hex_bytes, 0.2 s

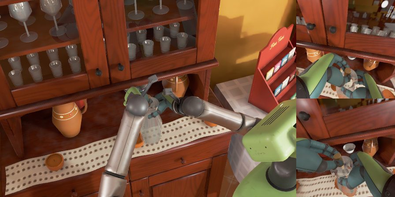R -26 1026 966, -73 69 1, 3 1 100, 46, tips 14 15 125, 20 74 126, 5 78 126, -12 75 122, -27 69 110. L -40 965 967, 46 76 46, 70 0 -71, 18, tips 15 -29 124, 24 -62 125, 6 -62 126, -10 -43 56, -22 -42 51. Camera 1249, -3 71 71, 100 4 0

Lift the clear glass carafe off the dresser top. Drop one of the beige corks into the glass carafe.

800800800800800800AC68188048028008008007F2802804800800800800800800800800800800800800CE380085D81A8027CD80D8017BF819800800800800800800
